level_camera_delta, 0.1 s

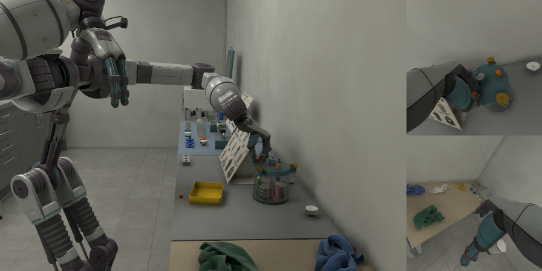R -230 119 902, 0 100 1, 51 1 -86, 119, tips 21 -14 152, 30 130 154, 6 130 155. L 236 443 1423, 2 100 1, -85 2 -53, 19, tips 22 -37 154, 34 -77 155, 9 -76 154. Base. Camera 1417, 0 24 97, 100 -1 0

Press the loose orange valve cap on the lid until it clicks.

Rt500500500i500500500m500500500 L500500500500500500505t500501500i500497500m500495500
